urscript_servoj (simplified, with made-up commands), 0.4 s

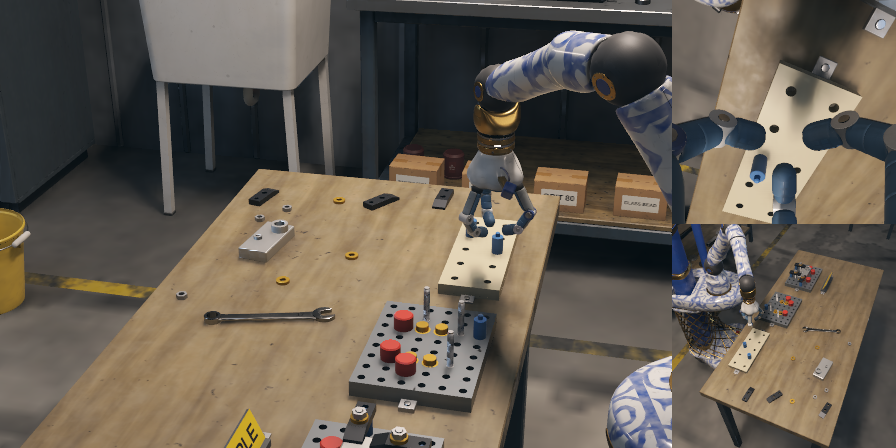R joints 13 27 -48 100 22 63 -44, 352 -341 111, -1 0 -100, 91 -41 -1, 29, tips 0 -23 132, 20 11 132, -20 12 133. Torso joints 452. Base. Camera 597 1322 944, 1 -90 -44, -100 0 -2
servoj([0.2240, 0.4781, -0.8322, 1.7432, 0.3845, 1.0991, -0.7631])
rq_move(202)
set_thumb([0.000, -0.023, 0.132])
set_index([0.020, 0.011, 0.132])
set_middle([-0.020, 0.012, 0.133])
set_torso([0.452])
set_base([0.000, 0.000, 0.0000])

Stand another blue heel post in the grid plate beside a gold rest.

servoj([0.4882, 0.6855, -0.7866, 1.5076, 0.5034, 1.1651, -0.9466])
set_thumb([0.000, -0.023, 0.133])
set_index([0.019, 0.011, 0.132])
set_middle([-0.019, 0.011, 0.132])
set_torso([0.453])
